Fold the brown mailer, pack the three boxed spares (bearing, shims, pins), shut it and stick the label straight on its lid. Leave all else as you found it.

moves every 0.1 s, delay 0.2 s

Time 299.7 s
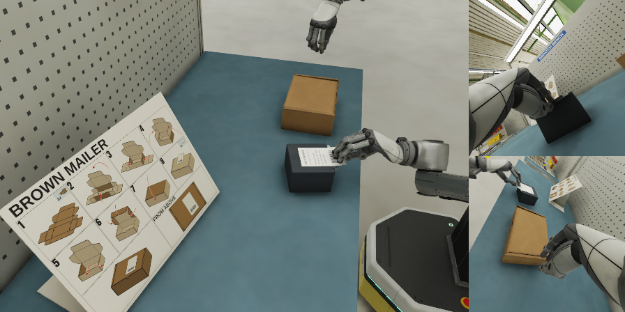C539 R576627557500600501434501424010t516537634i525564635m506564635r489565631e661553625 L569650437414552499552586500000t518454633i525440635m506439636r488442631e637604362

Lt500484493
L502499500t500484493r500503499
L505491500t500484494
L508481500t500485494i498511496
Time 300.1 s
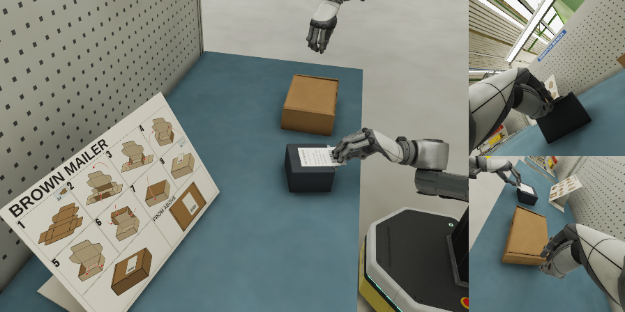C539 R576627557500600501434501424010t516537634i525564635m506564635r489565631e661553625 L569650437415552499552585500000t518454633i525440635m506439636r488442631e637604362

L513472500t500484494m500507497e500490492
L515467500t499485494r500501500e499489491
L516465500t499485493e500489491
L518463500t499485494e502490490
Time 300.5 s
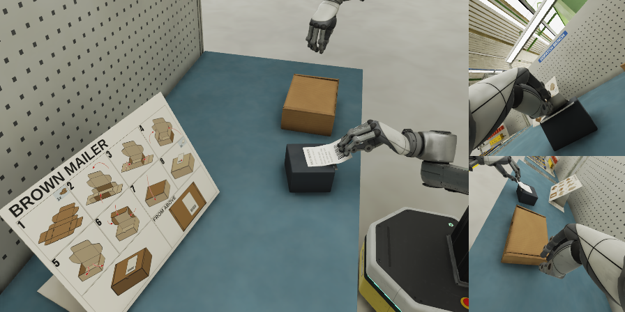C539 R576627557500600501434501424010t516537634i525564635m506564635r489565631e661552625 L572642437415553499553585500000t518453633i524441635m506442635r488445630e637602360

L520460500t499485494e503490490
L520462503t498486494i499511495e502495494
L511475520500502501500t498486494e495508509
L501489540500504501500t498486494e487523526
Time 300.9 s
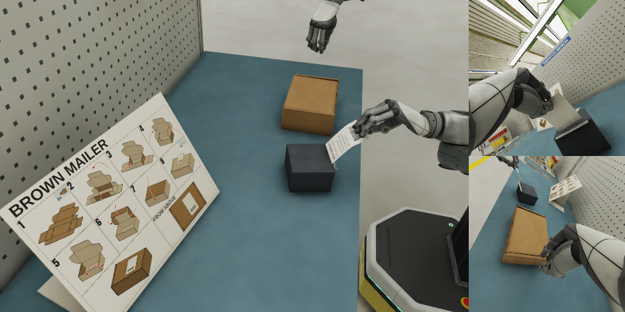C539 R576627557500600501434501424010t516537634i525564635m506564635r489565631e661552625 L579628438415553499553585500000t518453633i524441635m506442635r488444630e638597355

L494497552500505501500t498485494i498510496e482529537
L492498553500506500500t498485494e481526539
L493497552500506500500t498485494e482523539
L494497551500506500500t498486494e483521540
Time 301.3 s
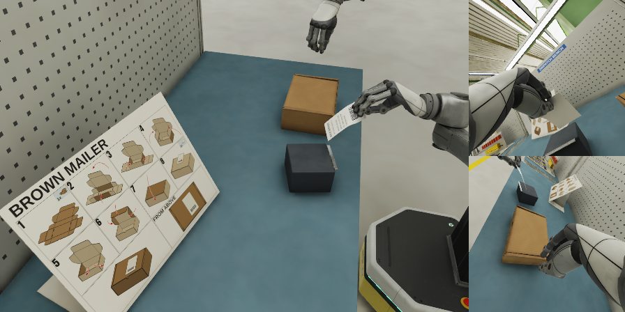C539 R576627557500600501434501424010t516537634i525564635m506564635r489565631e661552625 L579623454415553503553585497000t518453633i525442635m506442635r488444630e634603363

L495497551500505500500t497486494e483518541
L494498552500506500500t497486494e483515542
L494498552501506500500t497486494e484513542
L494498551501506500500t497486494e485511542
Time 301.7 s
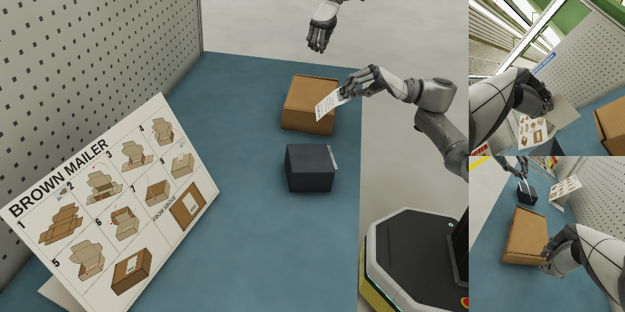C539 R576627557500600501434501424010t516537634i525564635m506564635r489565631e661552625 L576623475415553509552585494000t518453633i525441635m506442635r488444630e627612380

L494497551500505500500t497486494e486508542
L494497551500506500500t497486494e487506542
L494497551500506500500t497486494m500506497e488504542
L494498550500506499500t496486494e489502541
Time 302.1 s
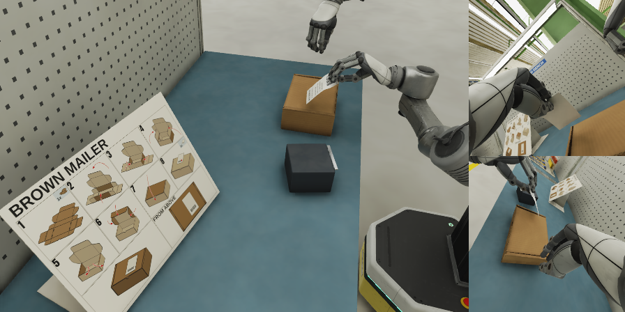C539 R576627557500600501434501424010t516537634i525564635m506564635r489565631e661552625 L572622497416552515551585490000t518453633i525441635m506442635r488444630e620617397

L493498550500505499500t496486494e489500542
L494498547501505500500t496486494e491498539
L496498530501504500500t496486494
L499498511t496486494
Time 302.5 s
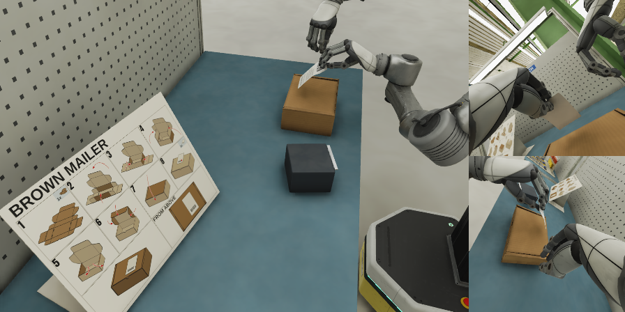C539 R576627557500600501434501424010t516537634i525564635m506564635r489565631e661552625 L569622518418553521551585486000t518453633i525442635m507442635r488444630e615618415

Lt496486494
Lt496486494
Lt495486494m499506496
Lt495486494
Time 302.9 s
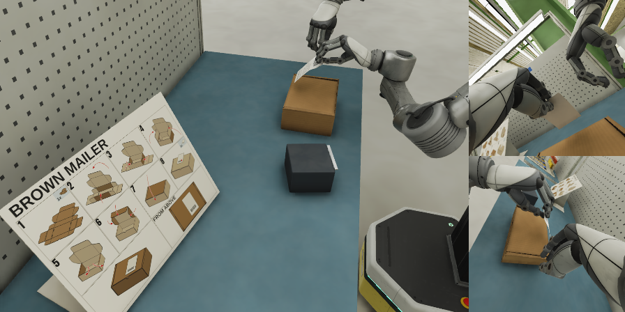C539 R576627557500600501434501424010t516537634i525564635m506564635r489565631e661552625 L568622524418553523551585485000t518453633i525442635m507442635r488444630e614617421

L501504499t495486494
L501513498t495486494m500506497
R496500490500497499500 L503520497t495486494
R488504476500492497500 L504522496t495486494
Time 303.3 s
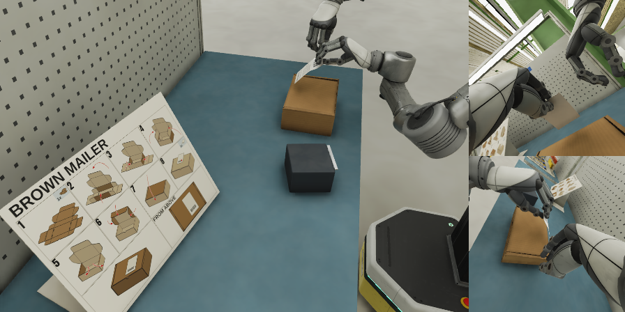C539 R576627558500600501434501424010t516537634i525564635m506564635r489565631e661552625 L568624524418553523551585485000t518453633i525441635m506442634r488444630e614618421

R480508464500489495500 L507521495t495486494
R477509459500488495500 L509520494t494487494e507506500
R478509459500489496500 L513519495t494487494e507506500
R481510461500490496500 L515518495t494487494e509506500
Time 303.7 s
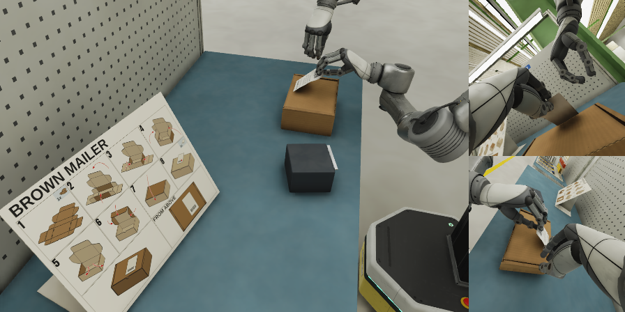C539 R570630548505600501443504418010t516537634i525564635m506564635r489565631e652554619 L570633523418553523551585485000t518453633i525442635m507442635r488444630e618620420

R484513462500492497500 L515518495t494486494i499509496e511507500
R487517462500495499500 L513519495t494486494e510507500
R491516470500498500500 L510516497t494486494e508505501
R495507484 Lt494486495i498508497
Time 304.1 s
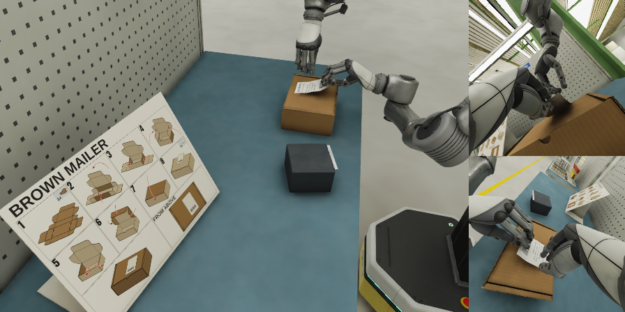C539 R563635532511599501455506411010t516537634i525564635m506564635r489565631e637559606 L575641521418553523551585485000t518454633i525442635m507442634r488444630e621623419

R499500496 Lt494486495
Lt494486495
Lt493486494
Lt493486494i498509496
